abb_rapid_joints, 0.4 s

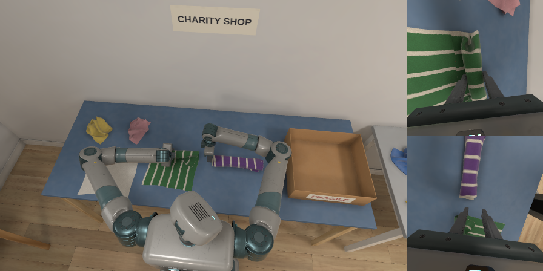R joints 82 19 -83 103 83 -96 -7, 560 -21 958, 0 0 -100, -100 0 0, 40. L joints 77 47 -101 123 40 -74 -3, 604 221 863, 50 1 -87, 87 0 50, 47. Torso joints 731. Base. Camera -100 -79 2245, 53 7 -85, 11 -99 -2
T_ROB_R: MoveAbsJ [81.6,19.4,-83.0,103.3,82.7,-95.7,-7.0], vmax, fine, tool0;
T_ROB_R: g_MoveTo 40.1;
T_ROB_L: MoveAbsJ [77.5,47.3,-101.5,123.0,40.3,-74.1,-3.4], vmax, fine, tool0;
T_ROB_L: g_MoveTo 47.4;
Set_torso [730.9];
Set_base [0.0,0.0,0.0];

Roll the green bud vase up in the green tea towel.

T_ROB_R: MoveAbsJ [81.5,19.3,-83.1,103.2,82.7,-95.7,-7.1], vmax, fine, tool0;
T_ROB_L: MoveAbsJ [72.1,48.2,-102.4,126.6,21.6,-75.7,3.4], vmax, fine, tool0;
T_ROB_L: g_MoveTo 43.1;
